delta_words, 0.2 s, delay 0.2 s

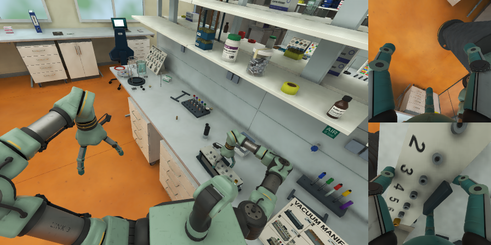R 360 906 685, -5 100 -7, 85 8 53, 112, tips 0 -80 144, 45 32 147, -49 30 148. L -272 537 407, 0 100 0, 98 0 18, 142, tips 0 82 147, 71 -41 147, -71 -41 147. Base. Camera 1903, 7 64 76, 99 -11 0

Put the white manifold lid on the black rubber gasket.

R left 1 down 5 near 2 tipaway 4 cw 1 tipright 4 close 15t501523505i497483499m498490499 L away 1 B500500500
